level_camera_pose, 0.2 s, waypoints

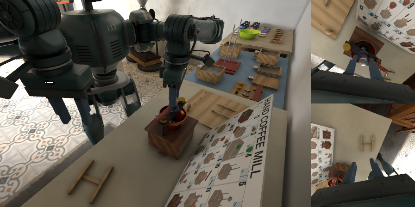R -181 239 255, -1 100 0, -100 -1 9, 40. L 54 301 406, 0 100 0, -31 0 -95, 34. Base. Camera 512, -1 62 79, 100 2 0
R455560314499600500400499509040 L514575352500600500469500405034 B500500500

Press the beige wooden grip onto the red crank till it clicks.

L514574352
